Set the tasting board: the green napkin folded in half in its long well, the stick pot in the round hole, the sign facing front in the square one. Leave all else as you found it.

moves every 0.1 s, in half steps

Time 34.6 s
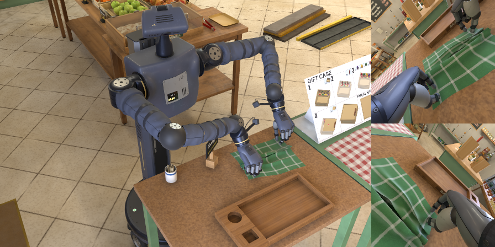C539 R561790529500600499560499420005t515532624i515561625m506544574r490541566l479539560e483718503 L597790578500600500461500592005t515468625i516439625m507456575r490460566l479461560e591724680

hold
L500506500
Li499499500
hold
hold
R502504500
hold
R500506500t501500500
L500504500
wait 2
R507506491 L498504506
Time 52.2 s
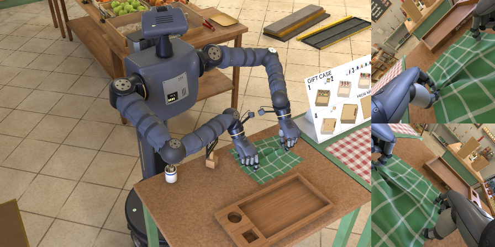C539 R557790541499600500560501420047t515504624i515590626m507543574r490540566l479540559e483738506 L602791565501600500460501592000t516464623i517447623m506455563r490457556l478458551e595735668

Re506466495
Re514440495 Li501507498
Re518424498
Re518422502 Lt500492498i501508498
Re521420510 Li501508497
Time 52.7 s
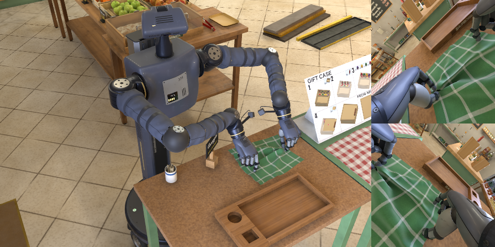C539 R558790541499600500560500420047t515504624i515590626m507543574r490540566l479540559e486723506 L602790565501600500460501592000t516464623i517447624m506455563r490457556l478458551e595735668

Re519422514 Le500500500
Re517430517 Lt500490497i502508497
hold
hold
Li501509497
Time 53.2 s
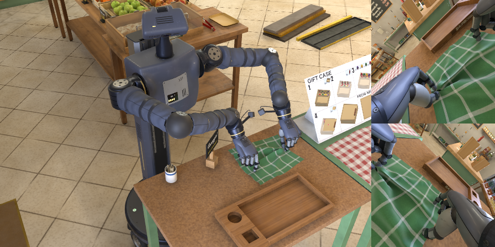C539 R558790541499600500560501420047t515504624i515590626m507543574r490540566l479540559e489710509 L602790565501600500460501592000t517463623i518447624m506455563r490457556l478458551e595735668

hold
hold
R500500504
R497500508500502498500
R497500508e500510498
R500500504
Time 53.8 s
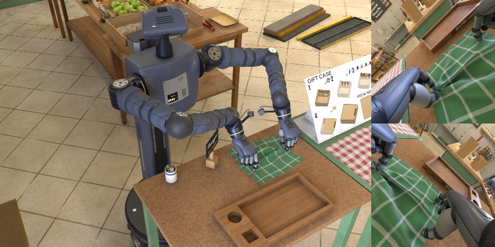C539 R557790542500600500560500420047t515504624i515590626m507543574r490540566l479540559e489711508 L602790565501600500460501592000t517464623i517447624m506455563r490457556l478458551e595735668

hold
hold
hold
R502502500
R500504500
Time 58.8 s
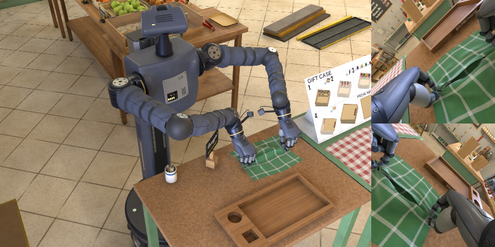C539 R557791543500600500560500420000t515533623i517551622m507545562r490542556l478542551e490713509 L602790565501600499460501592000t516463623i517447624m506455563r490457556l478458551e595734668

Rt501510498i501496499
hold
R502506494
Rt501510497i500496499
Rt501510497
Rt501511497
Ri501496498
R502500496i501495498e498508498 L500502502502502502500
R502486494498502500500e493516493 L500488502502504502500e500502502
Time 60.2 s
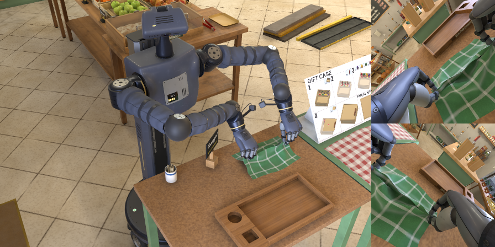C539 R558782542500600500558500418000t515536623i517550623m507545563r490543556l478542551e488711507 L601782566500600500464500593000t516463623i517448624m506455563r490457556l478458551e595732669

R502484500
L500498500
hold
hold
hold
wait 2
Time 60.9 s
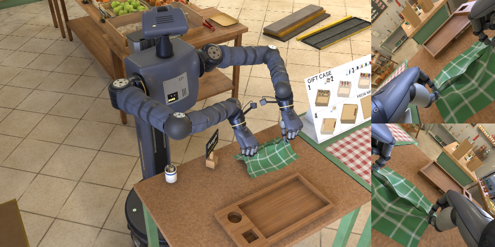C539 R558779542500600500556500417000t515536623i517550623m507545563r490543556l478542551e488710507 L601779565499600501465499594000t516463623i517448624m506455563r490457556l478458551e595731668

R500480500 L498480500
R500460502 L498458500
R498440502 L498438500498500498500
R498428500e494458501 L496428498
R497424488e486454497 L495422486
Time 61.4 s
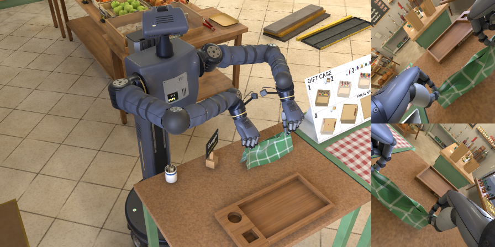C539 R558767542500600500556500417000t515536623i517550623m507545563r490543556l478542551e487704507 L601767565500600500465500594000t516463623i517447624m506455563r490457556l478458551e596729668

R496430474e477460490 L495428469500498500500
R494452449500498500500 L492452447
R492474427 L488474429500498500500
R489492417500498500500 L487492419
R489502415500498500500 L487500419500498498500
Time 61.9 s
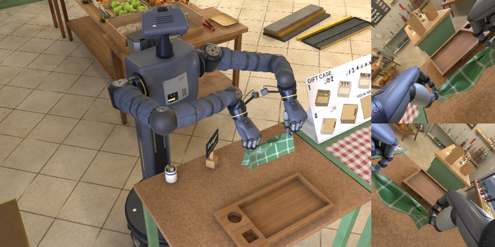C539 R557756528500600500557500418000t515536623i517550623m507545563r490543556l478542551e477699501 L599756551500600500464500593000t516463623i517448624m506455563r490457556l478458551e600733649

R489504417500498500500 L489504421500496498500
R489504419500498500500e454504474 L489504421
R489504419e454502476 L487504421498498500500
R489502417500498500500e458508478 L487504421498498500500
R491502421e459510481 L488504423
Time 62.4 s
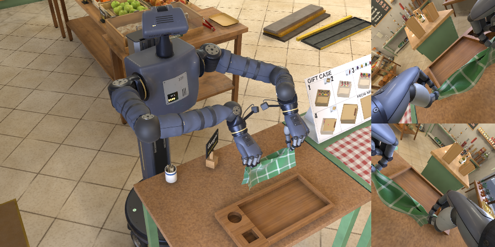C539 R554757503500600500559500419000t515536623i517550623m507545563r490543556l478542551e465701493 L596757527500600500461500592000t516463623i517448624m506455563r490457556l478458551e600736627

R490504425498498500500e467508485 L490504429500498500500
R493504441498498500500e475506490 L491502445
R495502459 L493502461498498498500
R498500480 L498500480
hold
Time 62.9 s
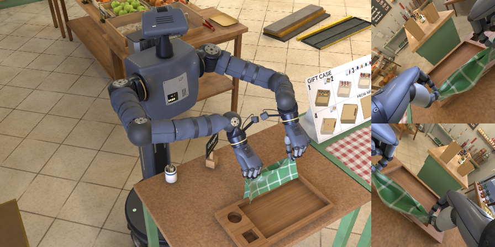C539 R552758492500600499560500420000t515536623i517550623m507545563r490543556l478542551e459702491 L594758516501600500460500592000t516463623i517448624m506455563r490457556l478458551e597736613

hold
hold
R498500500
hold
hold
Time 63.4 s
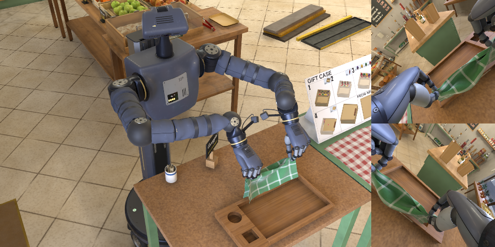C539 R552758492500600499560500420000t515536623i517550623m507545563r490543556l478542551e459702491 L594758516501600500460501592000t516463623i517448624m506455563r490457556l478458551e597736614

hold
hold
hold
hold
hold
hold
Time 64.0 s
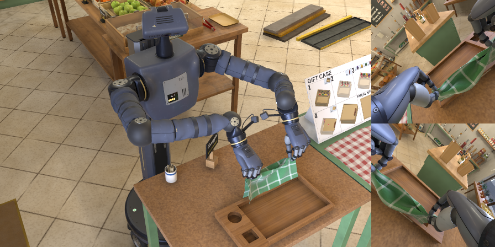C539 R552758492500600499560500420000t515536623i517550623m507545563r490543556l478542551e459702491 L594758516501600500460501592000t516463623i517448624m506455563r490457556l478458551e597736614

R507516489 L505516488
R512532477 L512534477500500502500
R517544467502500500500 L517546467
R519546461 L519546461e488510477
R521542460 L522542458e486506471
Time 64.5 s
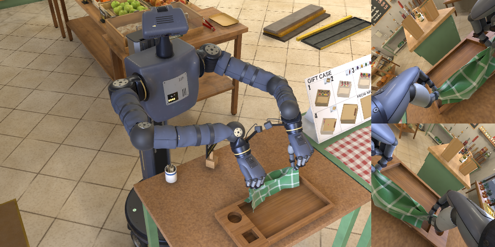C539 R555765486499600500560500420000t515536623i517550623m507545563r490543556l478542551e461708491 L597765511500600500460500592000t516463623i517448624m506455563r490457556l478458551e595739610

R524538456 L524536456500500500500e485502467
R526534454 L524534456
R526534452 L526532452
R526532452 L526534452
R526532456 L526532454
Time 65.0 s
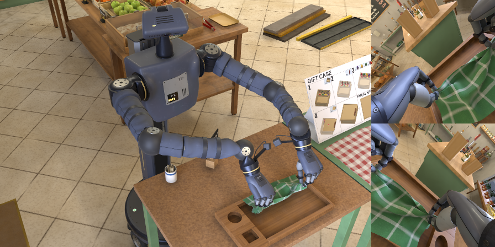C539 R563776473499600500560501420000t515536623i517550623m507545563r490543556l478542551e467715493 L604776497499600501461499592000t516463623i517448624m506455563r490457556l478458551e590739599

R523530462e523518514 L521530462
R519528467 L519528467
R516528473 L516528473
R512530475 L514530475
R512530479 L510530479
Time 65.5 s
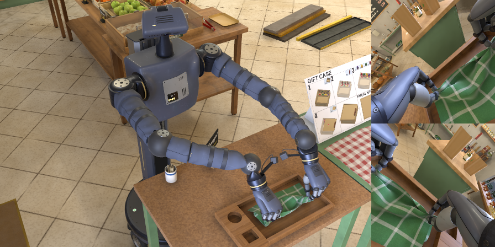C539 R568784464499600500560501420000t515536623i517550623m507545563r490543556l478542551e474721497 L610784489499600501461499592000t516463623i517448624m506455563r490457556l478458551e583739589

R509526483 L509526483
R507516491 L507516491
hold
L500500500
hold
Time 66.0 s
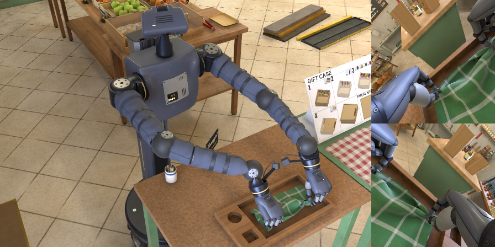C539 R569787462500600500560500420000t515536623i517550623m507545563r490543556l478542551e477723499 L611787486499600500460500592000t516463623i517447624m506455563r490457556l478458551e580739585

hold
Rt501505498i500500499m500500502r500499502l500499501 Lt500496499i501503499m500500502r500501502l500501501
Rt501497500i499509502m500498507r500498506l501498505 Lt499504501i499493501m500500504r500502507l501501503
Rt500491501i498516502m500497508 Lt499510501i498486501m500502508r500502506l501502507
Rt500489501i498515502m499499508l501498506 Lt499512501i498486501m500501508l500501504
Rt500493501r500500502l500499504 Lr500500502
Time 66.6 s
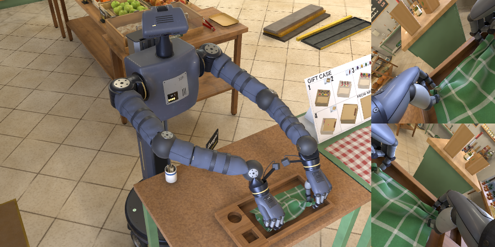C539 R569787462500600500560500420009t515529624i516564625m507543571r490541562l479539556e477723499 L611788486499600500460500592009t515471624i515436625m506457571r490460562l479461557e580739585

Rm500500502r500500502l500500503 Lt500504500i500497500r500500502l500500502
Rm500500502r500500502 Lt500501500m500500502r500500502
R500498500t500498500i500502500r500500502 L500496500t500502500i500498500r500500502
R500482498r500500502 L500482496r500500502l500500501
R502464496500500498500r500500502 L502464494498500498500
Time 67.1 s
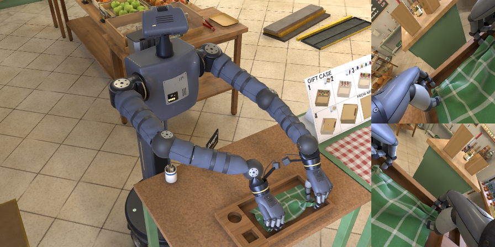C539 R569786462500600500560500420016t515525624i515569625m506543574r490541565l479539559e477723499 L611786486499600500460500592017t515475624i515431625m507457574r490460565l478461559e580739585

R500450498 L500450496l501500501
R498448500 L500446502
R498450502e495466494 L500448504
R498456502 L500456504
R498474502 L498474502
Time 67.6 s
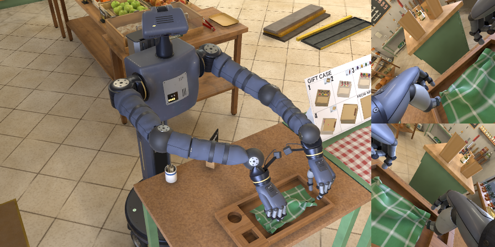C539 R569773462501600500560500420017t515525624i515569625m506543574r490541566l479539559e475716497 L611772486501600499460501592017t515476624i515431625m507457574r490460566l479461559e582734586

hold
R500500500
hold
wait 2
L500500500
hold
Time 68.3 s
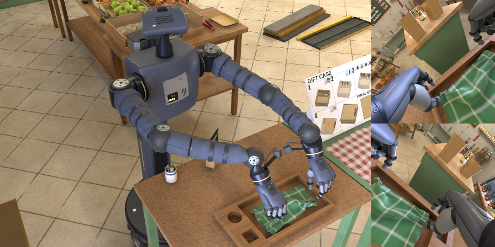C539 R569772462501600500560500420017t515525624i515569625m506543574r490541566l479539559e475715497 L611772486500600499460501592017t515476624i515431625m507457574r490460566l479461559e582733586

hold
Rt500499501i500502501
Rt500491502i500510502m499501511r500500503l500499501
Rt500479502i501520502m498509532r499501525l502497513
Rt500470499i503530499m498538547r497526551l499509538
Rt500472497i505525497m498559537r497553551l494540547
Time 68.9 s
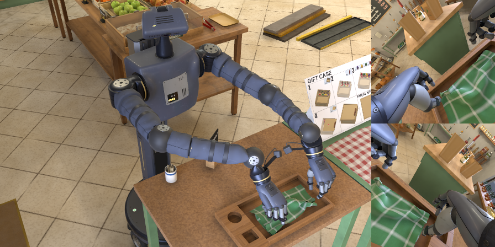C539 R569772462501600500560500420066t515500626i517596627m504565618r488551607l479540588e475715497 L611772486500600499460501592017t515476624i515431625m507457574r490460566l479461559e582733586

Ri505515497m500552517r498563528l492567527
Rm501526503r500542505
Ri501503499m500510499r501519497l499525494
Rl500507497
Rl500503498
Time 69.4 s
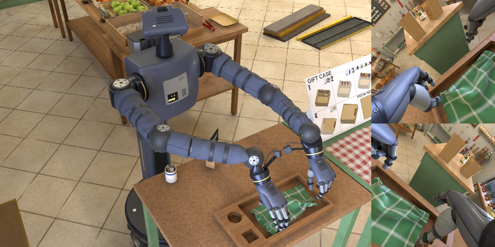C539 R569772462501600500560500420096t515488623i521605624m504606625r488606621l472601604e475715497 L611772486500600499460501592017t515476624i515431625m507457574r490460566l479461559e582733586

Rr500501500
hold
R498500502500498500500t500508501i500497501m500496500r500496500l500499501 L500498502
R483498511500492500500t500517501i500488501m500488500r500487500l500492504 L495492518
R466496525500486500500t500516501i500488501m500487500 L487486539500502500500
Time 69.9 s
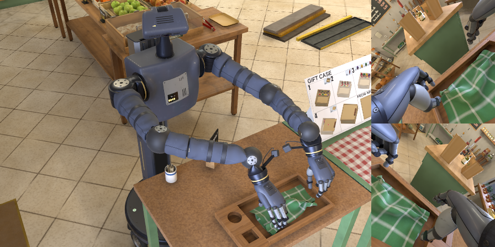C539 R567772463500600500563500422083t515500624i521596626m504599625r488598621l472599605e473715496 L610771488500600499461501592017t515476624i515431625m507457574r490460566l479461559e584734587

R445492539500478500500t500506500i500489499m500488500r500488500l500494503 L479476562e545512566
R430492550500470500500t500503500i500502499m500499500r500495500l500495502 L471468578e548508578
R419492555500466500500t500509500i500499500m500498500r500495500l500494503 L469466588e545504584
R417492557502464500500t500503500i500499500 L466464591502502502500
R419492557502464502500t500505500i500494500m500497500 L466464593
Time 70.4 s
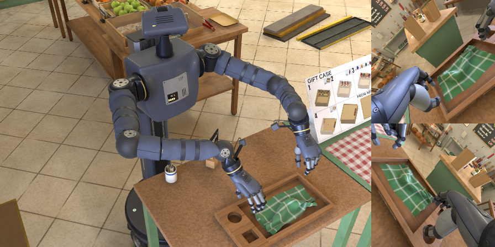C539 R547770477501600499582499443068t515509624i521591625m504592625r488589621l472591609e449712487 L602763510501600499462501592017t515476624i515431625m507457574r490460566l479461559e595736608

R421494558502464502500t500497500i500498500m500498500 L466464593
R421494556502462502500i500497500m500496500e412490495 L466464593
R421492556502462500500 L466464595502502502500
R421492554500464500500 L468462596e516482578
R421492554500464502500 L468462594e512476575
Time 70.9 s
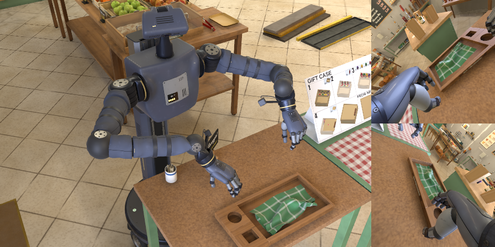C539 R526768491501600499596499473066t515506624i521587625m504587625r488588621l472590609e425711486 L593753535501600499463501593017t515476624i515431625m507457574r490460566l479461559e600735629

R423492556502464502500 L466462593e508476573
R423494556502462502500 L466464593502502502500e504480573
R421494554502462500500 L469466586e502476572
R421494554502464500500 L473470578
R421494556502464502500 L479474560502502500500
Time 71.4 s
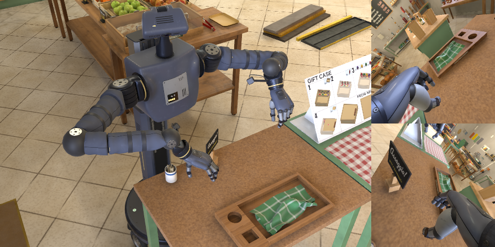C539 R505766506501600499600499507066t515506624i521587625m504587625r488588621l472590609e405711490 L585745557500600499463501593017t515476624i515431625m507457574r490460566l479461559e601729649

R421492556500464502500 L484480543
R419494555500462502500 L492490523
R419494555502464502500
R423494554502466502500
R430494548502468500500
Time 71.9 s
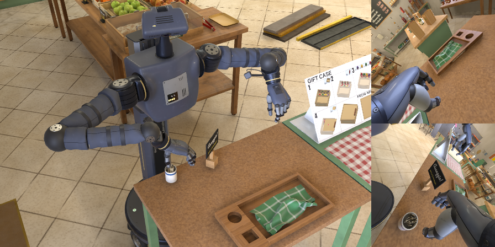C539 R484765520500600499592500538066t515506624i521587625m504587625r488588621l472590609e386714499 L583743561500600500464500593017t515476624i515431625m507457574r490460566l479461559e601727654

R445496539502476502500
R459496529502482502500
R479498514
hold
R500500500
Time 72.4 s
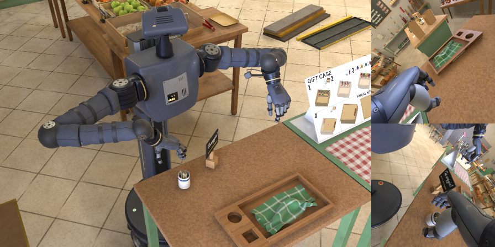C539 R477764525500600500588500548066t515506624i521587625m504587625r488588621l472590609e378715505 L583743561500600500464500593017t515476624i515431625m507457574r490460566l479461559e601727654

hold
hold
hold
R508500495500506500500
R519500488500514500500
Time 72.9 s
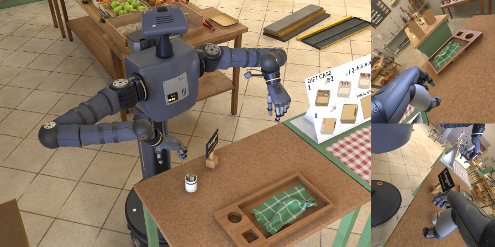C539 R478764525500600500589500545066t515506624i521587625m504587625r488588621l472590609e379715504 L583743561500600500464500593017t515476624i515431625m507457574r490460566l479461559e601727654

R530500480500522500500
R536500477500528500500e524488482
R540498475500530500500
R540498473498532498500
R542500473498534498500
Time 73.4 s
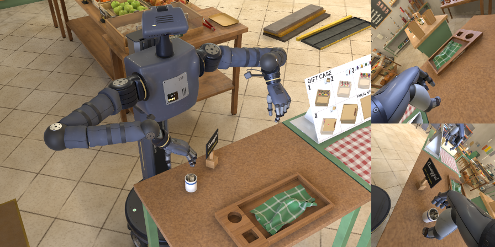C539 R487764519500600500597500523066t515506624i521587625m504587625r488588621l472590609e386713499 L583743561500600500464500593017t515476624i515431625m507457574r490460566l479461559e601727654

R542500473500534500500
R540500473500530500500
R534500477500526500500
R525500484500522500500
R517498489500516498500
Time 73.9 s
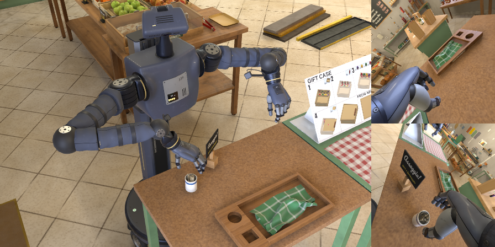C539 R498764513500600501600500495066t515506624i521587625m504587625r488588621l472590609e395712494 L583743561500600500464500593017t515476624i515431625m507457574r490460566l479461559e601727654

R508498495
R502500498498502500500
hold
hold
R498524500
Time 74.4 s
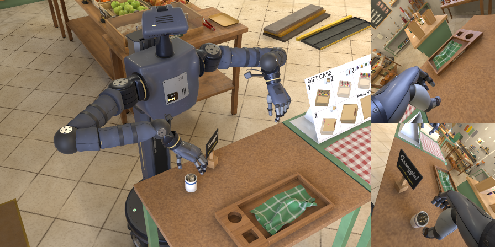C539 R498764512500600500600500493066t515506624i521587625m504587625r488588621l472590609e396712493 L583743561500600500464500593017t515476624i515431625m507457574r490460566l479461559e601727654

R498548502
R498566502e504520496
R498572500e506520497 Le500502498
R500564500
R500548500
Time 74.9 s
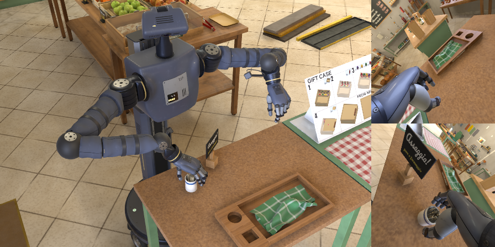C539 R498781512500600500600500493066t515506624i521587625m504587625r488588621l472590609e397717493 L583743561500600500464500593017t515476624i515431625m507457574r490460566l479461559e601727654

R500524500
hold
hold
Rt500505500i500495500m500496500r500496500l500496500
Rt500512500i500487500m500488500r500488500l500489500
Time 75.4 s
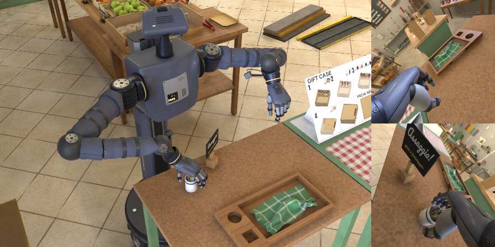C539 R498783512500600500600500493061t515509624i521584625m504585625r488586621l472587609e398718493 L583743561500600500464500593017t515476624i515431625m507457574r490460566l479461559e601727654

Rt500512500m500488500r500488500l500489500
Rt500511500i500488500m500488500r500488500l500489500
Rt500509500i500495500m500495500r500495500l500495500
Rt500501500i500499500m501500500r500495500l500495500
Rt501509498i500496499m500499499
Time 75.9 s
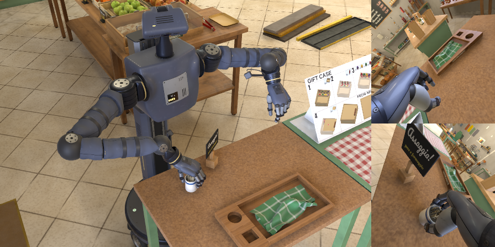C539 R498783512500600500600500493043t515517625i521575626m504575626r488572621l472574609e398718493 L583743561500600500464500593017t515476624i515431625m507457574r490460566l479461559e601727654

Rt501516496i500491498m500496498
Rt501519496i499490498m500495498
Rt501519496i499487497m500492498r500498500l500498500
Ri499487498r500497500l500497500
hold
Rm501493499
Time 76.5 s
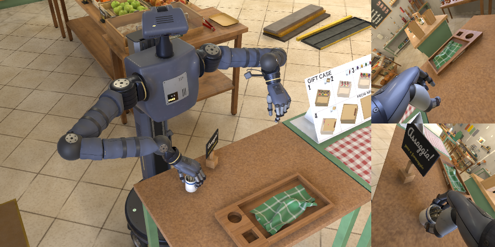C539 R498783512500600500600500493041t515519624i521574626m503575625r488568621l472570609e398718493 L583743561500600500464500593017t515476624i515431625m507457574r490460566l479461559e601727654

R500496500
R500480500
R502460498
R509442489500504500500
R522436478500508500500
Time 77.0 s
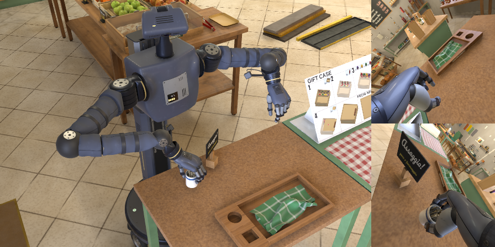C539 R499775511500600500600500492041t515519624i521574626m504575625r488568621l472570609e397716493 L583743561500600500464500593017t515476624i515431625m507457574r490460566l479461559e601727654

R542458457500516500500
R559486439500524500500e556484479
R568502427500528500500
R568504425500530500500
R566504427500530500500
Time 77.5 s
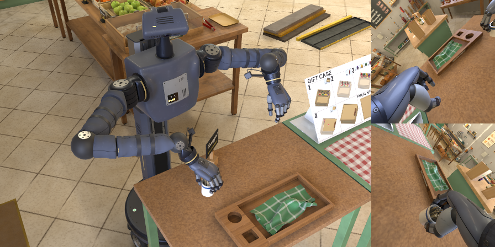C539 R516771494500600501595500469041t515519624i521574626m504575625r488568621l472570609e411713488 L583743561500600500464500593017t515476624i515431625m507457574r490460566l479461559e601727653

R564506429500528500500
R566506429498528500500
R566506429498528500500e573496492
R562506435498526500500
R553504442498524498500
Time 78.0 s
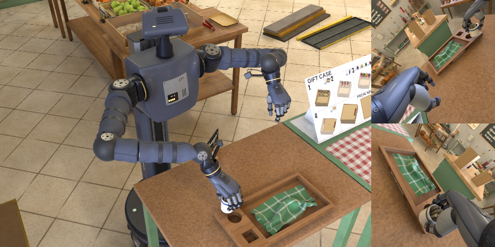C539 R533772476499600501584501446041t515519624i521574626m504575626r488568621l472570609e430713485 L583743561500600500464500593017t515476624i515431625m507457574r490460566l479461559e601727653

R540502455498518498500
R527502468498512500500
R513502485500506500500
R504500496
hold
hold
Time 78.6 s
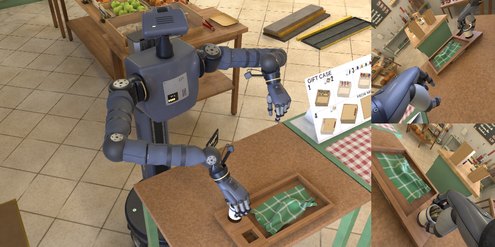C539 R538773470500600501580501440041t515519624i521574626m504575626r488568621l472570609e438714485 L583743561500600500464500593017t515476624i515431625m507457574r490460566l479461559e601727653

hold
R498504498
R498510498
R498512500
R498510502
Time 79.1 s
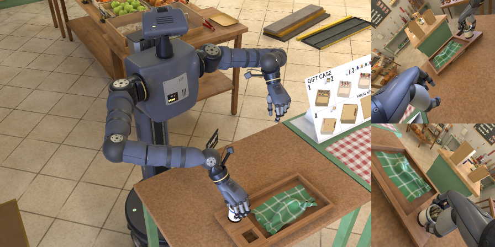C539 R538775470500600500580500440041t515519624i521574626m504575626r488568621l472570609e438715485 L583743561500600500464500593017t515476624i515431625m507457574r490460566l479461559e601727653

R498510502
R498512500
R500512500
R500510500
R500510500
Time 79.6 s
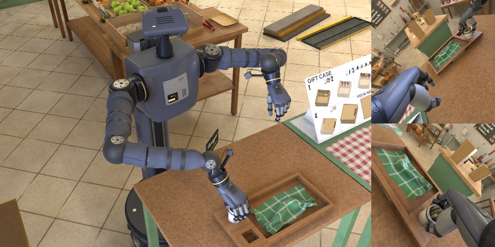C539 R537778470500600501580500440041t515519624i521574626m504575626r488568621l472570609e438716485 L583743561500600500464500593017t515476624i515431625m507457574r490460566l479461559e601727653

R500510500
R500512500
R500512500
R500510500
R500510500
